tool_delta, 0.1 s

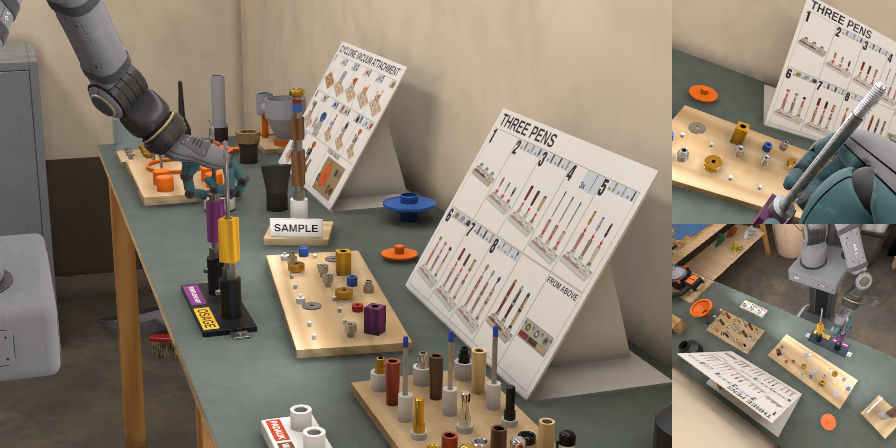R -173 411 1554, 9 95 31, 98 -3 -17, 16, tips 14 19 91, 14 59 91, 5 37 62. Base. Camera 1339, 0 28 96, 100 1 0

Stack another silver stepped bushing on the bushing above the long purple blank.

R509502472500500500499t500500500i500500500m500500500 B500500500
